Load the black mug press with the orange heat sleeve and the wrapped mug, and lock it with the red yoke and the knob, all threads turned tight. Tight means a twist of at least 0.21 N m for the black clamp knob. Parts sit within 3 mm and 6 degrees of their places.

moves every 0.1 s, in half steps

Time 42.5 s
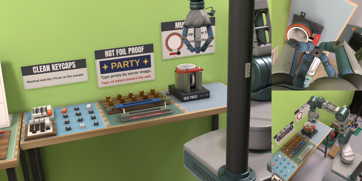C519 R562578590500600500489500401023t500479657i521500657m500521657r479500657e593521526

R513496508
hold
hold
hold
hold
R500508500
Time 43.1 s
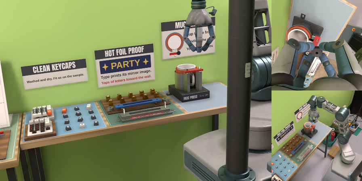C519 R564577591500600500488500401023t500479657i521500657m500521657r479500657e593521526

R500518500
R500534500e520512503
R500546500e521516502
R502546496e513510501
R499538498e506504498
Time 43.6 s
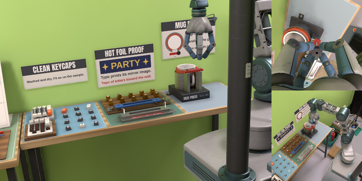C519 R564586591500600500488500401023t500479657i521500657m500521657r479500657e596523527

R499530498
R500522500
R500510500
hold
hold
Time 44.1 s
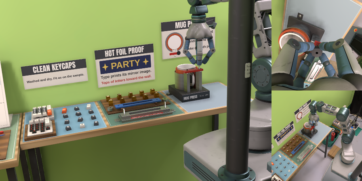C519 R564591590500600500488500401023t500479657i521500657m500521657r479500657e597523527

R500502500
R500508500
R500510500
R500510500
R500512500
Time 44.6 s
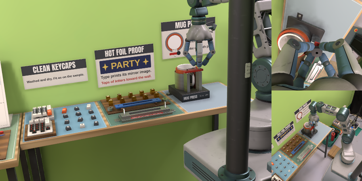C519 R564593590500600500488500401023t500479657i521500657m500521657r479500657e597523527

R500512500
hold
hold
R500502500500524500500
R500502500500552500500
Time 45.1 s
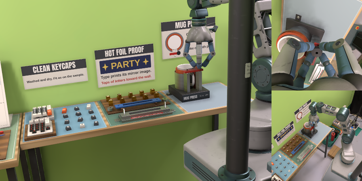C519 R564594591500600500477500403023t500479657i521500657m500521657r479500657e597523527

R500502500500578500500
R500502500500592500500
R500502500500600500500
R498502501499602498500
R498502501499600498500e498502501
